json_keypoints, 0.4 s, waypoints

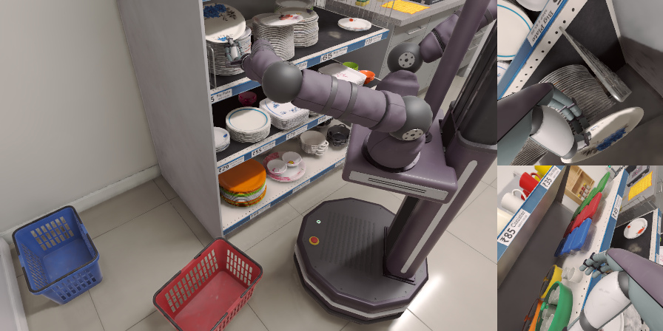R 367 -392 1391, 100 -9 -3, -9 -96 -26, 114, tips 15 -24 137, 21 109 141, 4 109 141, -13 110 136, -28 111 118. L 715 -155 1077, 59 -63 50, -34 37 86, 0, tips 15 -35 139, 21 -50 140, 4 -50 140, -12 -46 136, -28 -49 121. Camera 225 990 1542, 25 -70 -67, -94 -33 0
{"right": {"points": [247.8, -381.9, 1394.1, 373.5, -327.8, 1407.8, 361.2, -456.9, 1373.2], "thumb": [15.1, -24.4, 137.4], "index": [21.1, 109.2, 140.6], "middle": [3.9, 109.5, 140.5], "ring": [-12.6, 110.0, 135.9], "little": [-28.1, 111.1, 118.2]}, "left": {"points": [643.3, -80.2, 1017.0, 711.2, -151.7, 1086.1, 718.1, -159.1, 1068.7], "thumb": [15.5, -35.1, 138.8], "index": [20.9, -50.0, 139.6], "middle": [4.4, -50.3, 140.0], "ring": [-12.5, -45.9, 135.9], "little": [-27.6, -48.9, 120.9]}}

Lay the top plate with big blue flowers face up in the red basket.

{"right": {"points": [248.0, -382.3, 1393.8, 373.6, -328.2, 1407.6, 361.4, -457.3, 1373.1]}, "left": {"points": [629.3, -82.5, 1031.4, 701.0, -153.0, 1097.5, 707.9, -159.7, 1080.0], "thumb": [16.6, -49.9, 133.3], "index": [19.9, -41.4, 136.3], "middle": [4.5, -47.5, 139.2], "ring": [-12.2, -44.6, 135.3]}}
